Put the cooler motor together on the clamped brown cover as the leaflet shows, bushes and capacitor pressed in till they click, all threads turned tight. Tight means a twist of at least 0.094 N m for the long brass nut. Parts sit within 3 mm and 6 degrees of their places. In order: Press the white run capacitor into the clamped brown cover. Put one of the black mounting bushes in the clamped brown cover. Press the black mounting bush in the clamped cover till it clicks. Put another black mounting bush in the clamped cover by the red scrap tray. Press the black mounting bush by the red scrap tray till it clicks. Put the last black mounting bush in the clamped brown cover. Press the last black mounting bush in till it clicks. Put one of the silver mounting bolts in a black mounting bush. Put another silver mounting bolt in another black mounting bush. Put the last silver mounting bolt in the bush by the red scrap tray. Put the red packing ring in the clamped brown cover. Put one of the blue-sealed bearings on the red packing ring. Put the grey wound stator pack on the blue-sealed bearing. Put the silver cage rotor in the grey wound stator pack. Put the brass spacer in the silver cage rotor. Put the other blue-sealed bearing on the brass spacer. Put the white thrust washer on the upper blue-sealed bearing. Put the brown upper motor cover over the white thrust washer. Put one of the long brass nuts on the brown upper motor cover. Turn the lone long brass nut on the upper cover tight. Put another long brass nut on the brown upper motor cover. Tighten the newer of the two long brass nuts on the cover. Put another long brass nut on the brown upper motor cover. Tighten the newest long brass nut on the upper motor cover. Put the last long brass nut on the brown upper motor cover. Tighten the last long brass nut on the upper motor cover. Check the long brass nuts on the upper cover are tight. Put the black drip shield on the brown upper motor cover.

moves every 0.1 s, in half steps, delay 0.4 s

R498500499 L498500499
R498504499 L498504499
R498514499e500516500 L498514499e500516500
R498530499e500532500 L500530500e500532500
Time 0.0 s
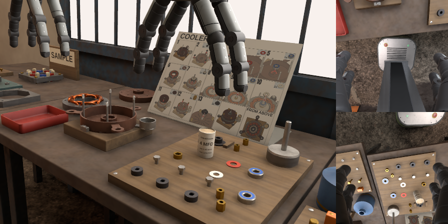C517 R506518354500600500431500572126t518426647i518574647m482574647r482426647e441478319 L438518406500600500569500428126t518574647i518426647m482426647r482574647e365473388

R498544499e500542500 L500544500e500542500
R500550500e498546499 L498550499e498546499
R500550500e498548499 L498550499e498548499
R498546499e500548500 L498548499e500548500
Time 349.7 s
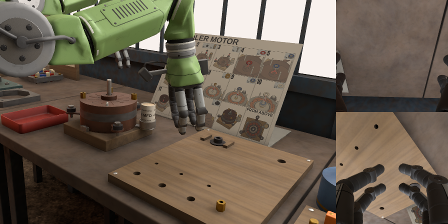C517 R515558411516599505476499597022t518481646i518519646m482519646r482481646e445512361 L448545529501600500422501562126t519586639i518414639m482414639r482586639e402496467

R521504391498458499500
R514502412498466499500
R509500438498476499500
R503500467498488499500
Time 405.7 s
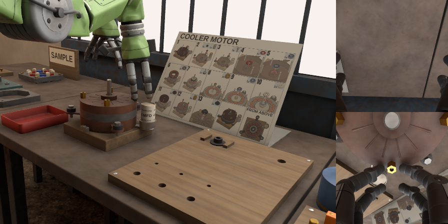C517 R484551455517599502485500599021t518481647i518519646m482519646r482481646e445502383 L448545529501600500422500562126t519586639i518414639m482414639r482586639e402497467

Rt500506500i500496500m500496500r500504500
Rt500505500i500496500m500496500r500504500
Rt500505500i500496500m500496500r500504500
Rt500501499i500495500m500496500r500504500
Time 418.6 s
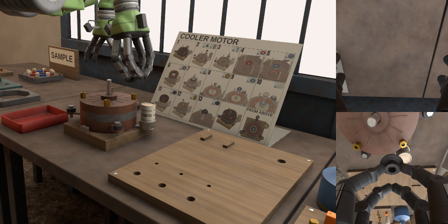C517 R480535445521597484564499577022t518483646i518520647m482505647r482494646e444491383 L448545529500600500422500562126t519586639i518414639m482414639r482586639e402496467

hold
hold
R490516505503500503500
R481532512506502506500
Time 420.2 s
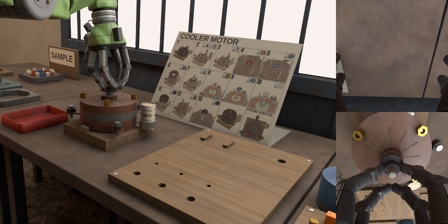C517 R467546450516598486565500576022t518483646i518521647m482505647r482494646e439494383 L448545529501600500422500562126t519586639i518414639m482414639r482586639e402495467

hold
Rt500507497i500488496m500489494r500511495
R501496498t500502499i500494498m500501498r500500498
Rt500496500i500500499m500513500r500488500
R499498497t500495501i500503500m500517501r500483501
Rt500495500m500515501
hold
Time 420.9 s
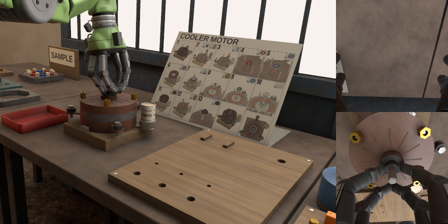C517 R467548450517598487565499576022t518482646i518520647m482506646r482494646e439495383 L448545529501600500422500562126t519586639i518414639m482414639r482586639e402495467

Rr500497500
hold
hold
R501476498t500497500i500503500m500503500r500497500
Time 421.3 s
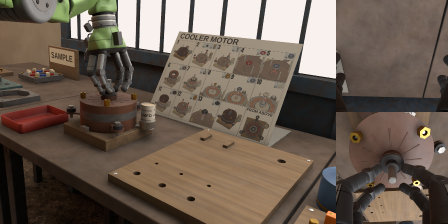C517 R467548450517598487565499576029t518477647i518523647m482521647r482479647e439495383 L448545529501600500422500562126t519586639i518414639m482414639r482586639e402495467

R501452496t500492500i500509500m500509500r500491500
R507440492502500501500t500487500i500514500m500514500r500486500
R520446486501500503500t500489500i500512500m500512500
R553468470502500505500
R584492455506500508500
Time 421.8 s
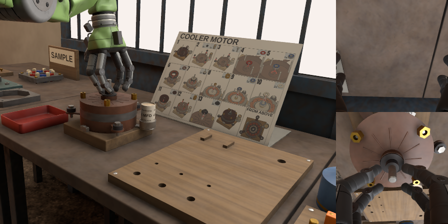C517 R467544450517598487565499576034t518475646i518525647m482525647r482475647e439492383 L448545529501600500422500562126t519586639i518414639m482414639r482586639e402495467

R601512447507500509500
R607522442507500509500r500499500
R606526440507500509500
R605524442507500509500
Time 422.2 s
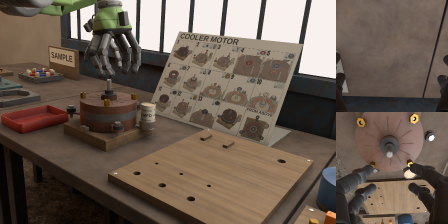C517 R475536446514598489565499576059t518463646i518537647m482537647r482463647e443490380 L448545529501600500422501562126t519586639i518414639m482414639r482586639e402495467

R604524445507500509500
R599524448506500506500
R579520456505500504500
R556512469505500504500
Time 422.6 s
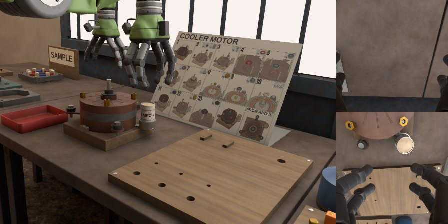C517 R495540435507600494565500576059t518462646i518538647m482538647r482462647e448493376 L448545529501600500422500562126t519586639i518414639m482414639r482586639e402496467

R527504484
R506500494
hold
hold
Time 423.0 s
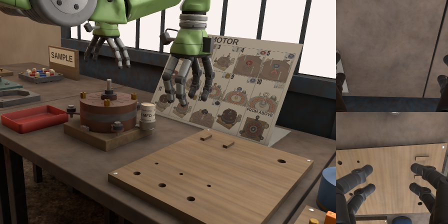C517 R517545424500600499565501576059t518462646i518538647m482538647r482462647e459495374 L448545529501600500422500562126t519586639i518414639m482414639r482586639e402496467

hold
hold
R500500500
hold
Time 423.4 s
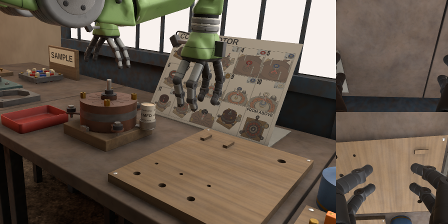C517 R519545423499600500565500576059t518462646i518538647m482538647r482462647e460495374 L448545529501600500422500562126t519586639i518414639m482414639r482586639e402496467

R498500499
hold
hold
Re502516501
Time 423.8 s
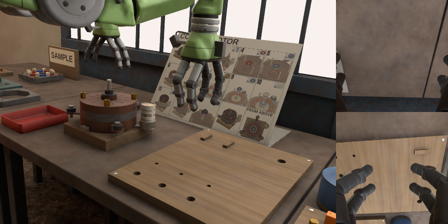C517 R519546423499600500565500576059t518462646i518538647m482538647r482462647e460495374 L448545529500600500422500562126t519586639i518414639m482414639r482586639e402496467

hold
hold
hold
hold
hold
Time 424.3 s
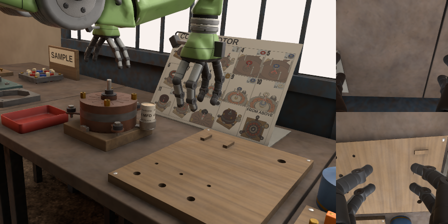C517 R519546423500600500565500576059t518462646i518538647m482538647r482462647e460496375 L448545529501600500422500562126t519586639i518414639m482414639r482586639e402496467

hold
hold
hold
hold
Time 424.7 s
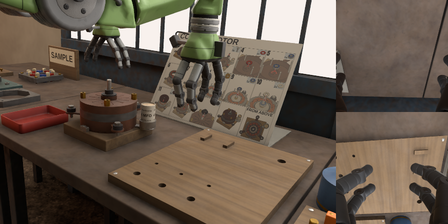C517 R519546423499600500565500576059t518462646i518538647m482538647r482462647e460496375 L448545529501600500422500562126t519586639i518414639m482414639r482586639e402496467

hold
hold
hold
hold
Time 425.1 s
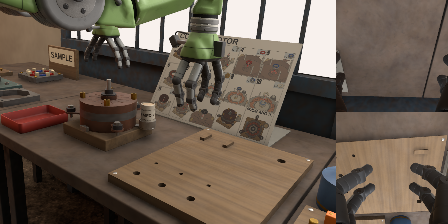C517 R519546423499600500565500576059t518462646i518538647m482538647r482462647e460496375 L448545529501600500422500562126t519586639i518414639m482414639r482586639e402496467

done
